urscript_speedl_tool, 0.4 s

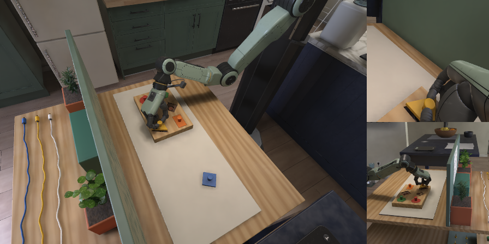R -70 683 520, 19 97 -17, -66 0 -75, 7, tips 22 36 129, 24 73 130, 8 53 78, -13 50 69. Base. Camera 748, 4 78 62, 100 -6 0

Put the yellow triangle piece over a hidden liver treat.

speedl(in_tool([-0.010, -0.003, 0.029, 0.05, 0.00, 0.06]), a=5)
rq_move(255)
set_thumb([0.000, 0.000, 0.000])
set_index([0.000, 0.000, 0.000])
set_middle([0.000, 0.000, 0.000])
set_ring([0.000, 0.000, 0.000])
set_base([0.000, 0.000, 0.000])
